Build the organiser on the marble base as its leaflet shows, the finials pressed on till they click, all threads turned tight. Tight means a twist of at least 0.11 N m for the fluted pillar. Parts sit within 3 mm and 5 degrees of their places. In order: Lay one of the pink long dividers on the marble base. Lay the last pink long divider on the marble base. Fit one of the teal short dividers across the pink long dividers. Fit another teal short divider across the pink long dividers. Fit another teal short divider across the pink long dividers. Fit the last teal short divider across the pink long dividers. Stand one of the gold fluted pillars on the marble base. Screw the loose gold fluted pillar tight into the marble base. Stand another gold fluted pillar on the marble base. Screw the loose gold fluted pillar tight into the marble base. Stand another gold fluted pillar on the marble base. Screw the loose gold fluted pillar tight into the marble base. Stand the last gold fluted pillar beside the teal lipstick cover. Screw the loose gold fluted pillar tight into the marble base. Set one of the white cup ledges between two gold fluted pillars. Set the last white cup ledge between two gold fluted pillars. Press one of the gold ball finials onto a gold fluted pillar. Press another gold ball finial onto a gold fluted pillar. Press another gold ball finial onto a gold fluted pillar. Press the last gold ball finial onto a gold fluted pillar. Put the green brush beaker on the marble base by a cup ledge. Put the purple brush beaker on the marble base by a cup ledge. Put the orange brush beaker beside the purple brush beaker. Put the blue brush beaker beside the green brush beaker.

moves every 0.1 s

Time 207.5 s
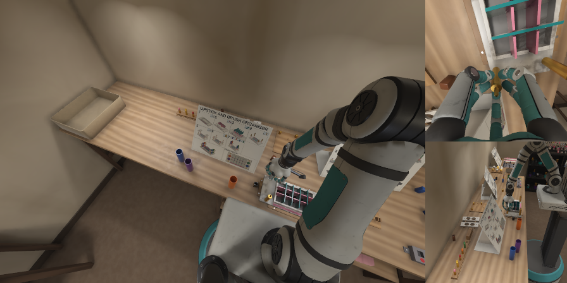C556 R585700330500600500400500495023t500481646i519493646m512516647r488517646l481494646e572544292

R501500499500502500500t500504500i496502500m497496500r503496500l504501500
R501500499500505500500t500505500i496502500m497496500l505502500
R500500499501511500500t500501500i496501500m500500499r500501500l501500500
R500500499501527500500t500502499i498501499m497497498r502497498l503501498
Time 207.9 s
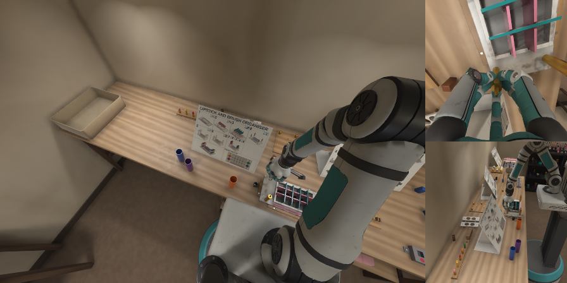C556 R585700330500600500400500504017t500485647i516495647m511514648r490515647l484495647e573544292

R500500499500544500500t500506496i492503495m493492494r505492495l508502495
R501500499500552500500t500510494i487505492m490487492r508487492l514504492
R501499499500553500500t500511494i486505491m489486491r509486492l515504491
R501499499501553500500
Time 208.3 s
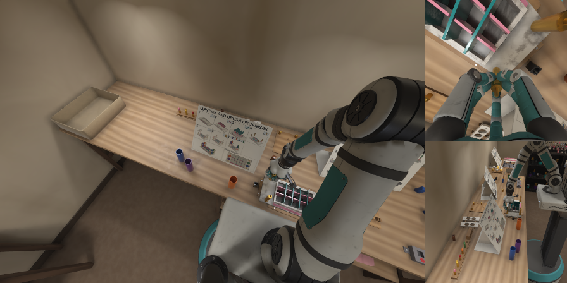C556 R585701330500600500427500568015t500486646i514495646m510513647r491513646l486496646e573544292

R501499499501553500500r508487492
R501499499500553500500m489487491l514504492
R501499499500553500500
R501499499501553500500
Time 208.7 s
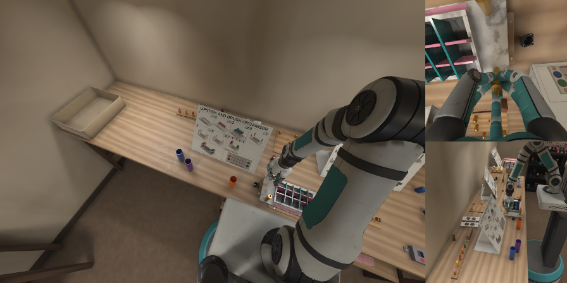C556 R585701330500600500497500600014t500485646i514495646m510512647r491513646l486495646e573544292

R501499499501553500500
R501499499500553500500
R501499499500553500500
R502499499501553500500
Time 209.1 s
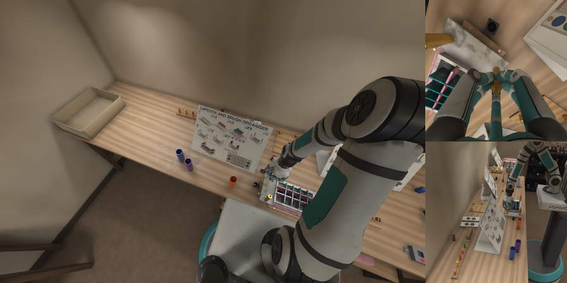C556 R585701330501600500569500572014t500485646i514495646m510512647r491513646l486495646e573544293

R502499499501553500500
R502499499500553500500i486507491m489488491r508488492
R501499499500553500500
R501498499501553500500
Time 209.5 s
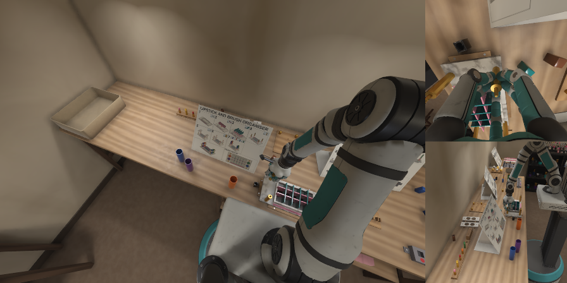C556 R585701330500600500600500501014t500485646i514495646m510512647r491512646l486495646e573544293

R502498499501553500500
R502499499500553500500
R502499499500553500500
R501498498501553500500
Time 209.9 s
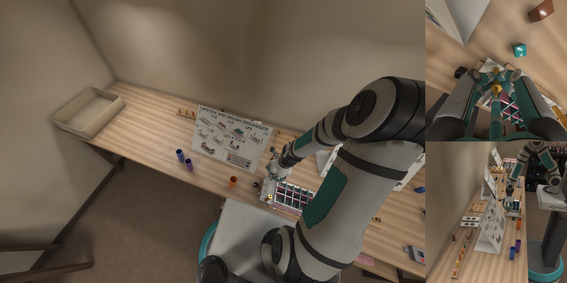C556 R585701330500600500571500430014t500485646i514495646m509512647r490512646l486494646e573544293

R501498498501553500500
R501498498500553500500
R501498499500549500500
R501498499500531500500
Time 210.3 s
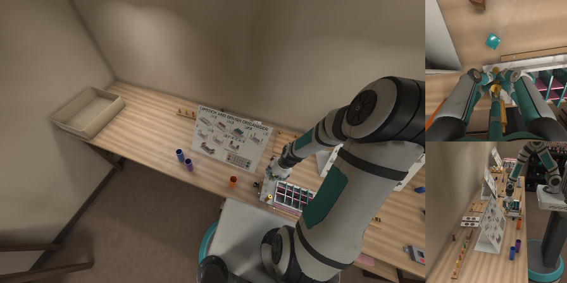C556 R585701330500600500502500400014t500485646i514495646m509512647r490512646l486495646e573544292

R501498498500512500500
hold
hold
R501498498500499500500t500509495i490504494m493491494r507492494l511504494
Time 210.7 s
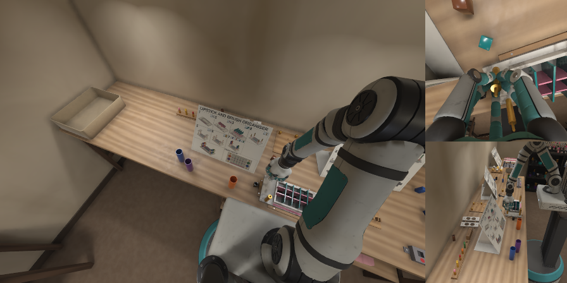C556 R585701330500600500491500400014t500485646i514495646m509512647r490512646l486494646e573544292

R501498498500498500500t500503498i497502498m498497498r502497498l504501498
R501498498500495500500t500499500i501500500m500501500r500501500l499500500
R501499498500489500500
R501499499500472500500t500499500i501500500m501500500r500501500
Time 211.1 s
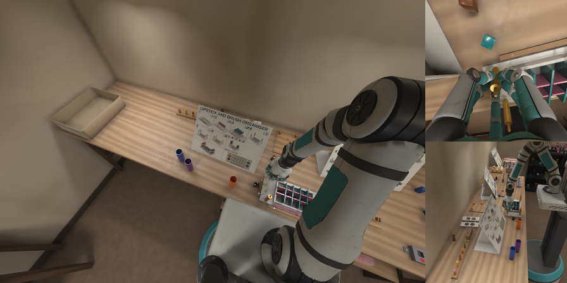C556 R585701330500600500504500400018t500483647i516495646m510514647r489514647l484493647e573544292

R501499499500456500500m501500500l500500499
R500499499500449500500t500497499i503499499m502502499r499502499l498500499
R500499498500447500500t500495499i504498500m503504499r497504499l495500499
R501499498500447500500r498504500
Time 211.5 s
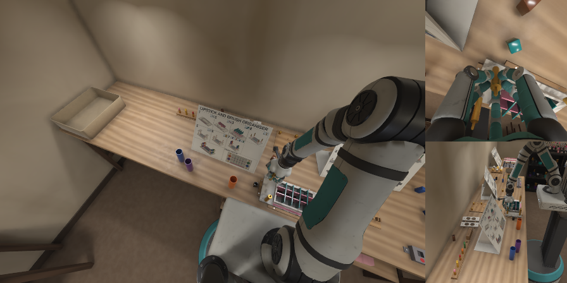C556 R585700330500600500572500431024t500479646i519494646m512516646r487516646l481493646e572544292

R501499499500447500500i503499501
R501499499500447500500t500499501m501501501l499500501
R500500499500447500500t500500501
R500500499500447500500
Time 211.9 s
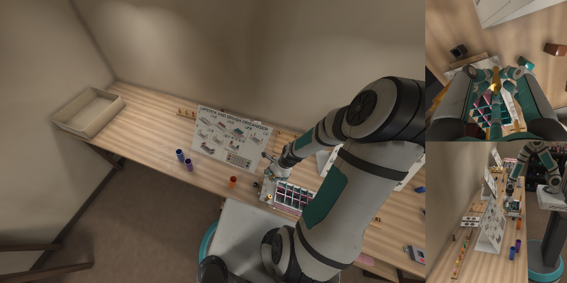C556 R585701330501600500600499503028t500478647i520493646m513518647r487518646l479493647e572544292

R500499499500447500500
R501499499500447500500
R501499499500447500500
R500499499500447500500
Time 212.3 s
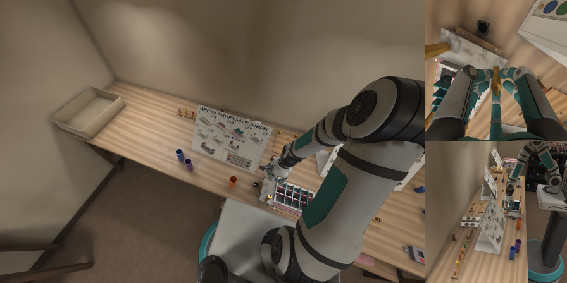C556 R585700330501600500568499573028t500478647i520493646m513518647r487518646l479493647e572544292

R500499499500447500500
R500499499500447500500
R501499499500447500500
R501499499500447500500
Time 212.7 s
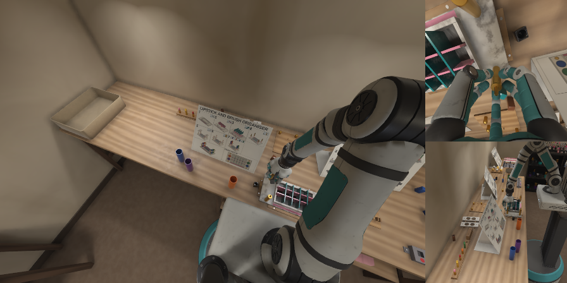C556 R585700330500600501495500600028t500478647i520493646m513518647r487518646l479493647e573544292

R500499498500447500500
R500499498500447500500
R501499499500447500500
R501500499500448500500
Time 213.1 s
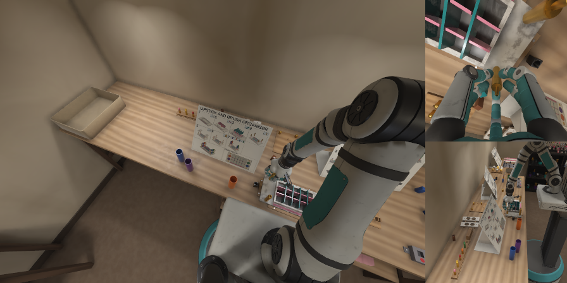C556 R585700330500600500425500567028t500478647i520493646m513518647r487518646l479493647e573544292

R500500499500448500500
R500499499500447499500
R500499499500450499500
R500499498500469500500
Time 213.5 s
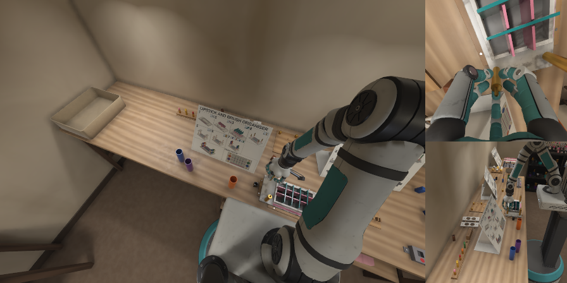C556 R585700330500600500400500500028t500478647i520493646m513518647r487518646l479493647e572544292

R501499498500489500500
R501499499
hold
Rt500502500i499501500m498498500r501499500l502501500
Rt500506500i496502500m496496500r503496500l505502500
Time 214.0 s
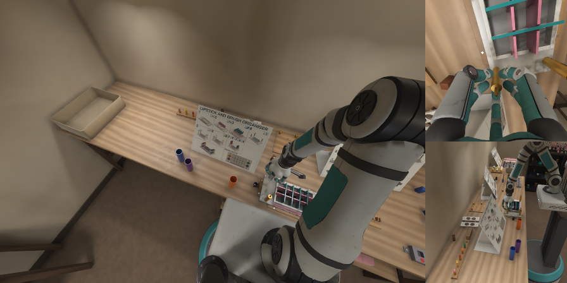C556 R585700330501600500400501496027t500478647i520493647m513517647r487518646l479493647e572544292

R500500499m496495500l505502500
R500500499500501500500t500506500i495501500m496495500r503496500l506502500
R501500499500502500500t500506500i495501500m496495500r503496500l506502500
R501499499500505500500t500501500i495501500m499499499r503496500l506502500
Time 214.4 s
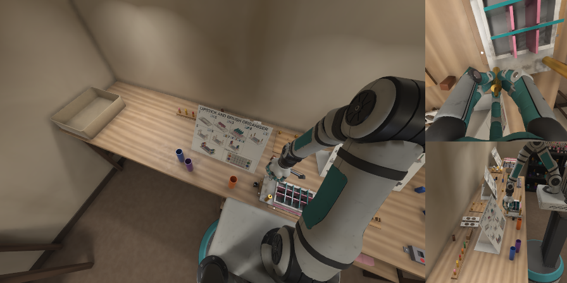C556 R585701330501600500400501497017t500485648i516495647m510514648r490514647l484495648e572544293

R501500499500511500500t500504498i496501498m496494496r503496498l506501497
R500500499501527500500t500511494i487504492m489486490r508488492l514504491
R500500498501542500500t500517490i479507485m484479484r512482485l522506484
R501500498500550501500t500518489i477508484m482478482r514480484l524507483
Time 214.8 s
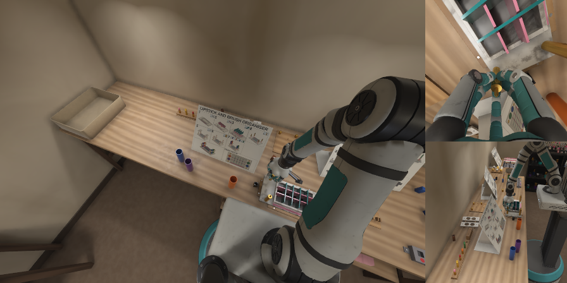C556 R585701330501600500406500535014t500486647i514495646m510512647r491513647l486496647e572544293

R501499499500551501500
R501499499500551500500m483479483
R501499499500551500500r513481485
R501499499500552500500
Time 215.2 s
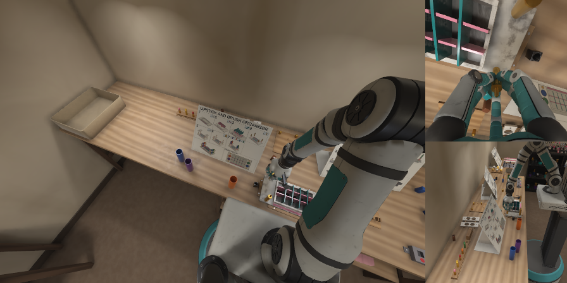C556 R585701330500600500456500590014t500486647i514495646m510512647r491513646l486496647e573544293

R501499499501552500500
R501498499501551500500
R501498499500551500500
R501499500500552500500
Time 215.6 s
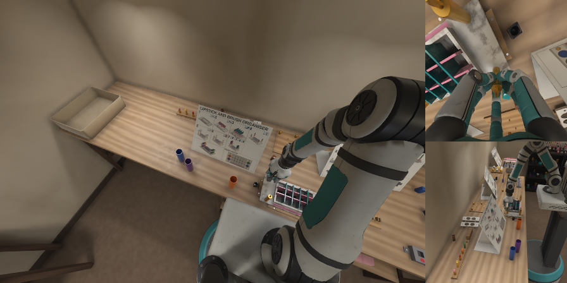C556 R585701330500600500531500595014t500486647i514495646m510512647r491513646l486496647e573544293

R501498500500552500500i478509485m482480483l523506484
R501498499501551500500
R502499499501551500500
R502498499500552500500
